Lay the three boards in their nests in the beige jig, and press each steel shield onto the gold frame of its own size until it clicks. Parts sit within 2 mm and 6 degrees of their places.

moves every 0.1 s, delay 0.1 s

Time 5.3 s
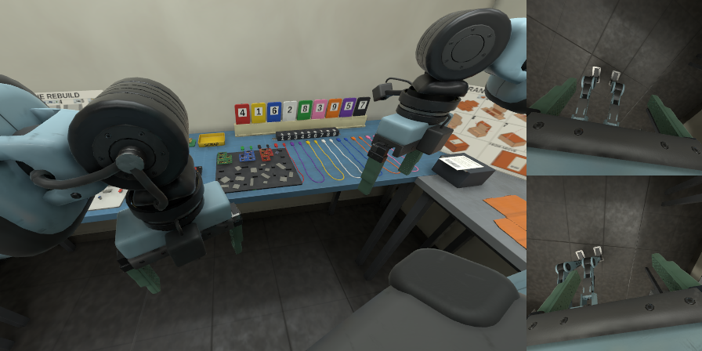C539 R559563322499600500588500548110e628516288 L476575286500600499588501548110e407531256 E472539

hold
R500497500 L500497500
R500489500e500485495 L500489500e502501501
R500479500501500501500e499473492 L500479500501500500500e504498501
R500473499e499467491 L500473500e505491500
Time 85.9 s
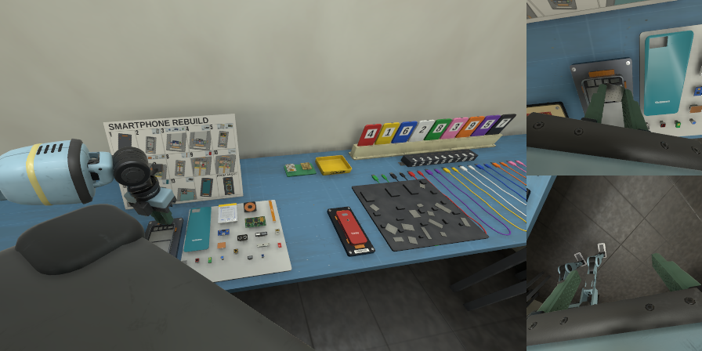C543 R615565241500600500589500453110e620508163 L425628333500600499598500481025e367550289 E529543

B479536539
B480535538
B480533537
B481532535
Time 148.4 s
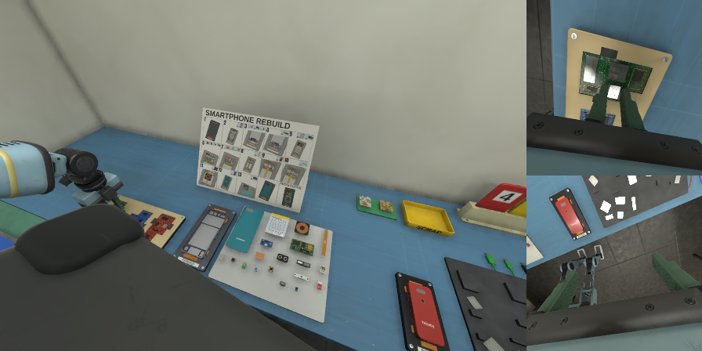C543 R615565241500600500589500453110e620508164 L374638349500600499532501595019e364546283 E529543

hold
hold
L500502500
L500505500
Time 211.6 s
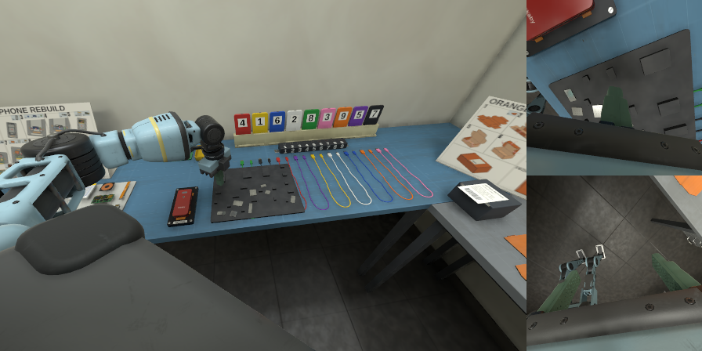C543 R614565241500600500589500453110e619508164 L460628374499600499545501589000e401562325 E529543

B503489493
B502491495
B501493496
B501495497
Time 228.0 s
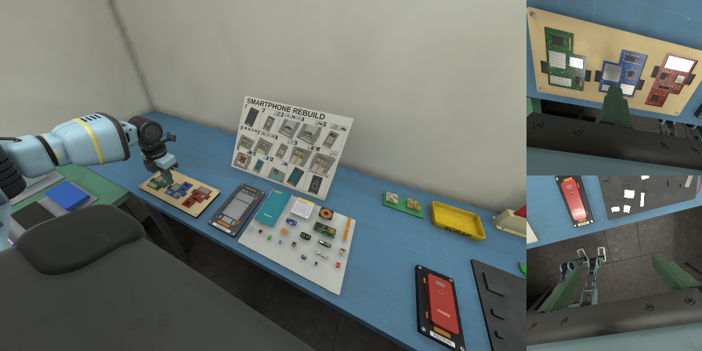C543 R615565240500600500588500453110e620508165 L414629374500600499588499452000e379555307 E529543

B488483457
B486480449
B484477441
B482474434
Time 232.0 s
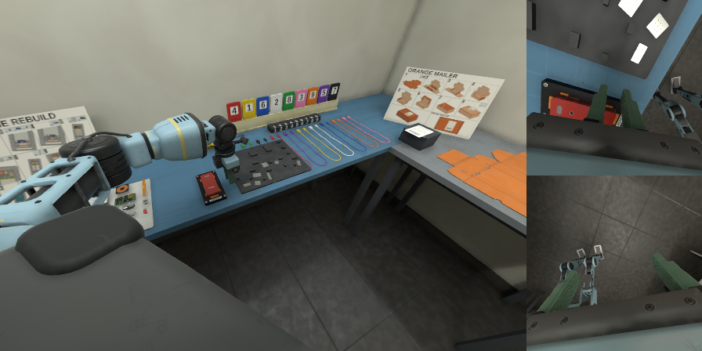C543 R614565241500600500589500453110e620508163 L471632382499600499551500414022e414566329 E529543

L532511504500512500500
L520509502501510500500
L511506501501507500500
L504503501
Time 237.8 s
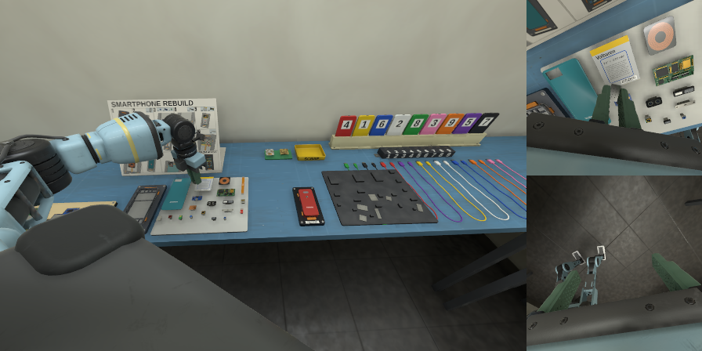C543 R614565241500600500589500453110e620508164 L438628376500600499585500447013e390561317 E529543

B505539570
B505538568
B505537566
B505536564
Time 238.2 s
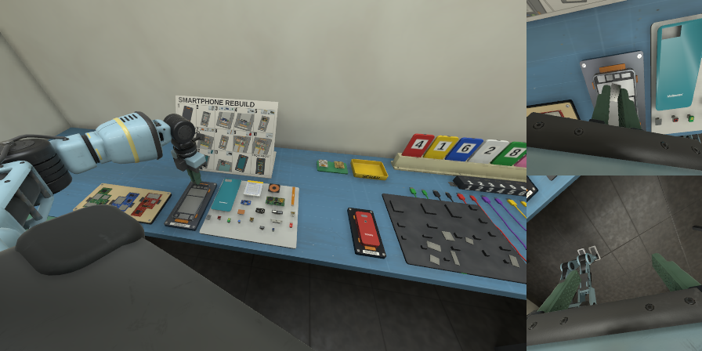C543 R614565240500600500589500453110e620508163 L438628376500600499585500447013e391561317 E529543

B505534561
B504532557
B504529552
B504526548
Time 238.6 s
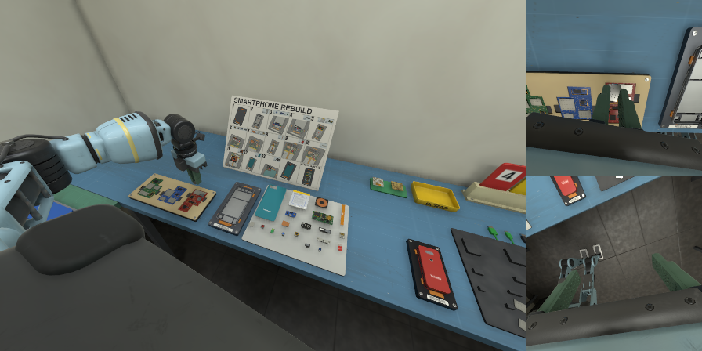C543 R614564240500600500589500453110e620508163 L438628376500600499585500447013e391561317 E529543

B504523542
B503520535
B502516529
B502512522
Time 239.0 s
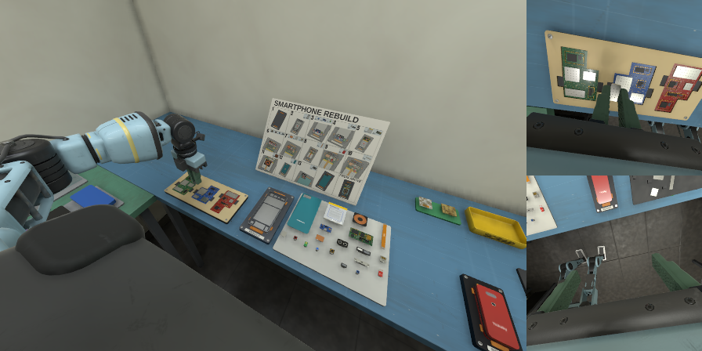C543 R614565240500600500588500453110e620508163 L438628376500600499585500447013e391561317 E529543

B502508515
B501504508
hold
hold
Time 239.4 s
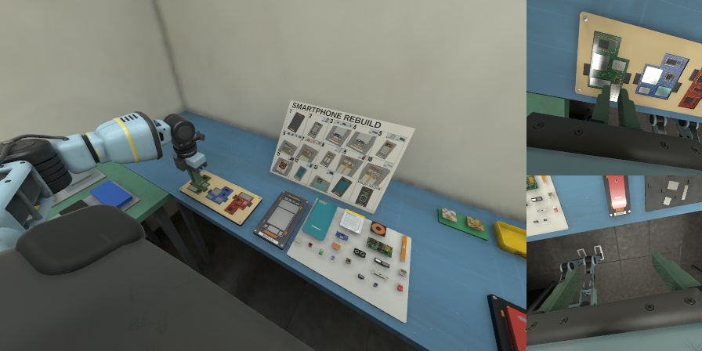C543 R614564240500600500588500453110e620508163 L438628376500600499585500447013e391561317 E529543

hold
hold
hold
L501507499
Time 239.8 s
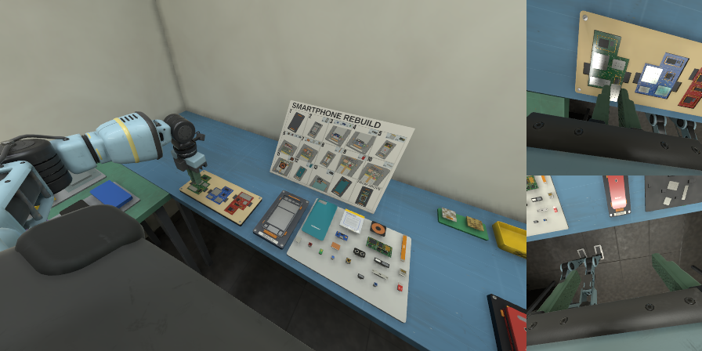C543 R614565240500600500589500453110e620508163 L438628376500600499585500447013e391561317 E529543

L501514498
L501520497
L502520497
L502515498
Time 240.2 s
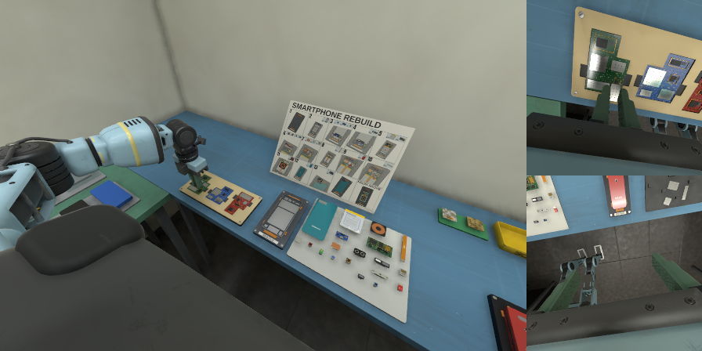C543 R614565240500600500589500453110e620508163 L438633375500600499585500447013e391562317 E529543

L501509499501500500500
L500504499
hold
L500500500
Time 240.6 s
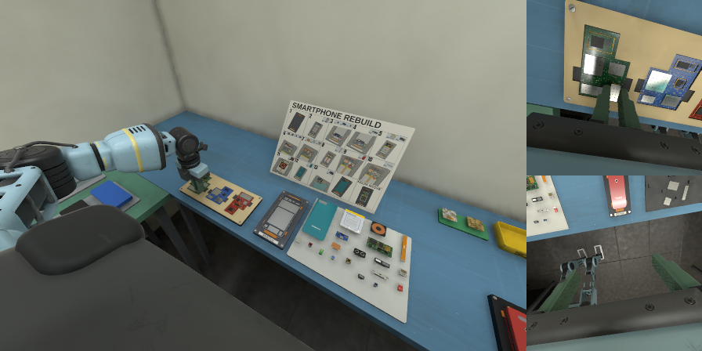C543 R614565240500600500589500453110e620508163 L439638375499600500585500447013e391564317 E529543

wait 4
L501500500
hold
hold
hold
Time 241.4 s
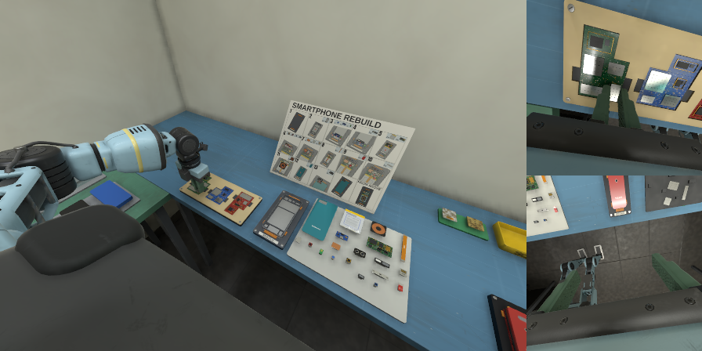C543 R614565240500600500589500453110e620508163 L439638375499600500585500447013e392564317 E529543

L500501500
L500503500499499500500
hold
hold
hold
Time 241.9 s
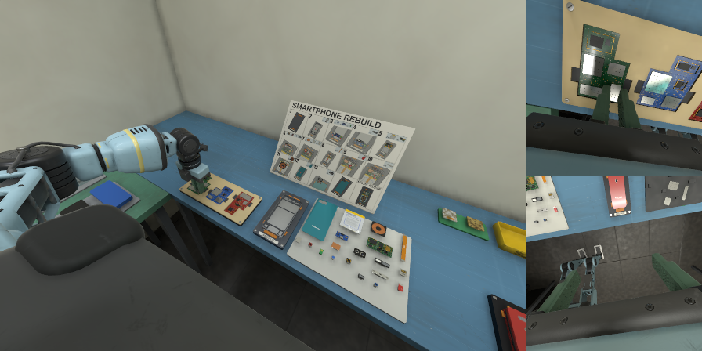C543 R614565240500600500589500453110e620508163 L439639375499600499585500448013e392564317 E529543

L500500500500500500510
L500501500500500500505
hold
hold
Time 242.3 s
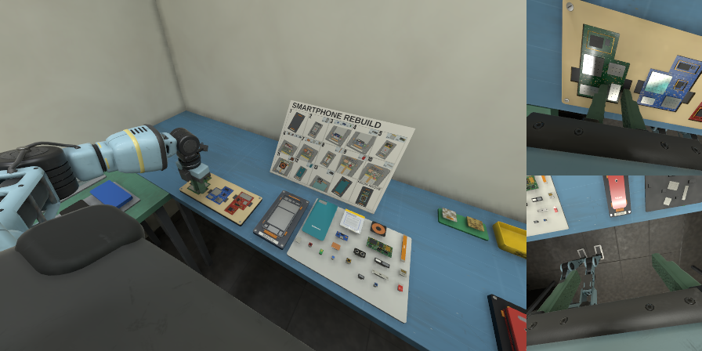C543 R614565240500600500589500453110e620508163 L439639375499600499586500448018e392564317 E529543

L500500499
L500497499
L500495500
hold
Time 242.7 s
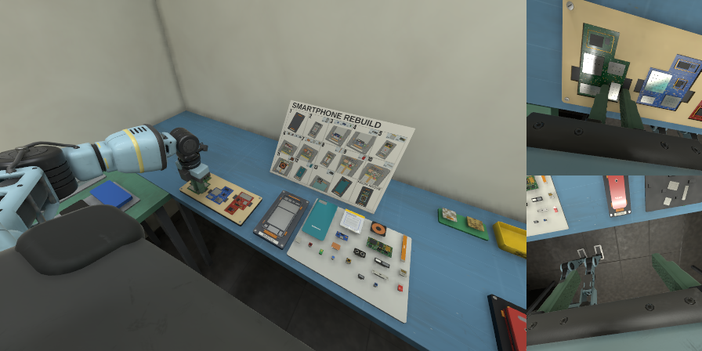C543 R614565240500600500589500453110e620508163 L439638374499600499585500448018e392564317 E529543

hold
hold
L500500500500500500482
hold
hold
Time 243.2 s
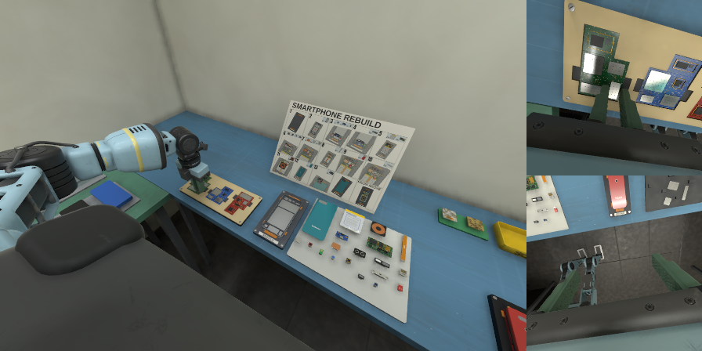C543 R614565240500600500589500453110e620508163 L439638375499600499585500448010e392564317 E529543

hold
L500501501
L500505501
L500509501
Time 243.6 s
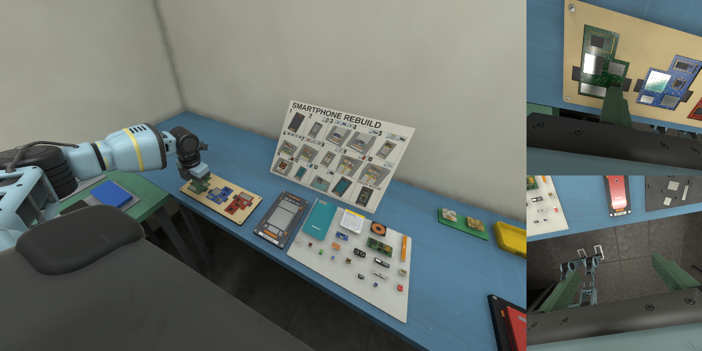C543 R614565240500600500589500453110e620508163 L439638375499600499586500448000e392564317 E529543

L500511500
L499512500
hold
L499507500
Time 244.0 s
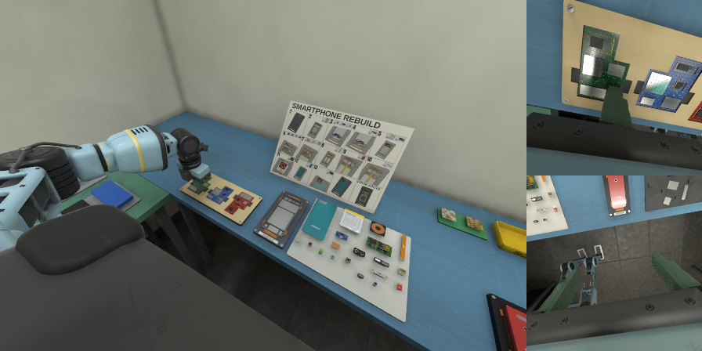C543 R614565241500600501589500453110e620508164 L439639376500600499586500448000e392565318 E529543

L499498500
L501484501
L503468504501500500500
L503468504
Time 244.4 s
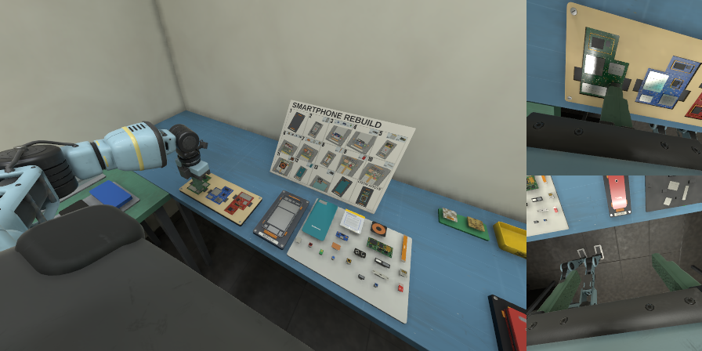C543 R614564240500600500589500453110e620508163 L439634375499600499585500448000e392564317 E529543

L502485502
L501497501
hold
hold
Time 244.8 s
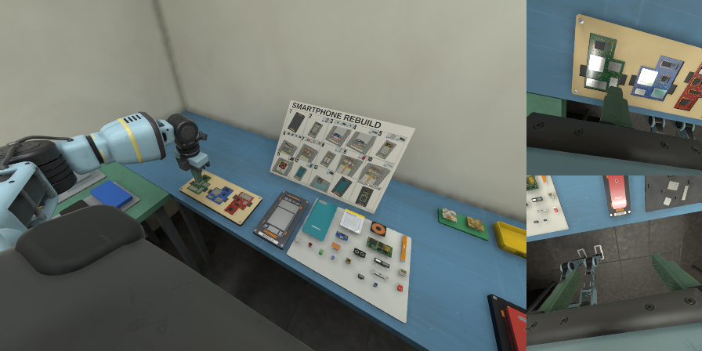C543 R614564240500600500589500453110e620508163 L440628376499600499585500448000e392562318 E529543

L500510500
L499520500
L498523497
L497519495e498501498
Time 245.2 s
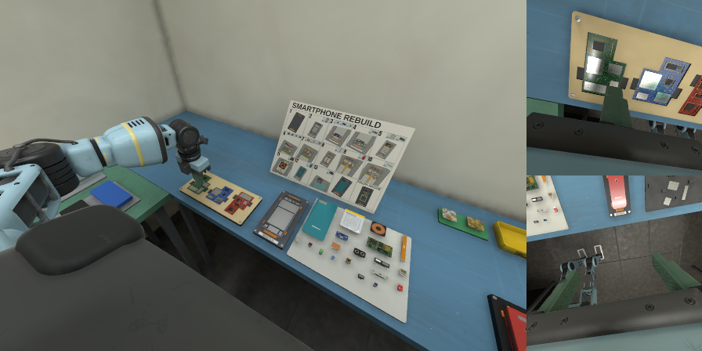C543 R614565240500600500589500453110e620508163 L440633376499600499585500448000e392563318 E529543

L497514496
L499511499
L500513499
L500514500
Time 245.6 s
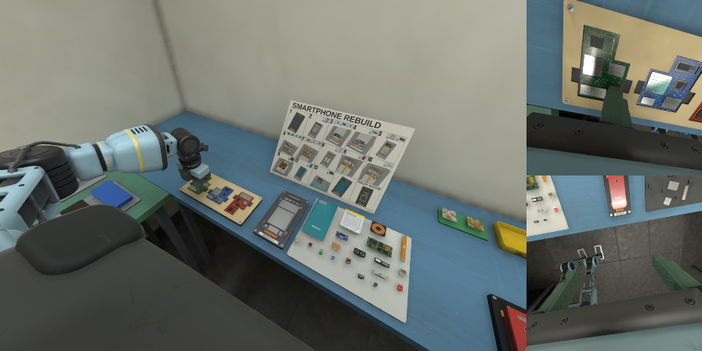C543 R614565241500600501589500453110e620508164 L439639375499600500586500448000e392564318 E529543

L500515500
L499513499
L500503500
L500491500
